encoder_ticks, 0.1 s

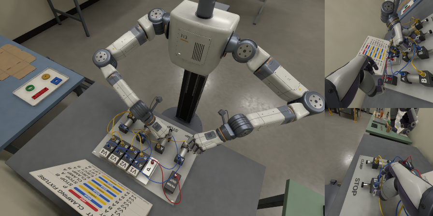R joints 67 28 -92 96 93 -44 -7, 436 48 75, -33 11 -94, 31 95 0, 21, tips 15 22 124, 16 72 125, 7 43 74, -10 40 66, -21 40 59. L joints 32 72 -44 124 68 -34 -13, 502 219 185, 38 -10 -92, -52 80 -30, 17, tips 17 -25 106, 17 -69 108, 7 -44 74, -10 -40 66, -22 -39 59. Torso joints 764. Base. Camera 814 210 897, -51 -26 -82, -50 87 3
2815,2364,1001,3137,3111,1547,1965,21,15,22,124,16,72,125,7,43,74,-10,40,66,-21,40,59,2414,2865,1549,3455,2818,1663,1902,17,17,-25,106,17,-69,108,7,-44,74,-10,-40,66,-22,-39,59,764,0,0,2048

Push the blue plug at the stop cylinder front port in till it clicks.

2815,2364,1001,3137,3111,1547,1964,21,15,22,124,15,72,125,7,43,75,-10,40,66,-22,40,59,2443,2859,1558,3423,2887,1598,1947,17,17,-25,107,17,-69,107,7,-44,74,-10,-40,66,-21,-39,59,764,0,0,2048
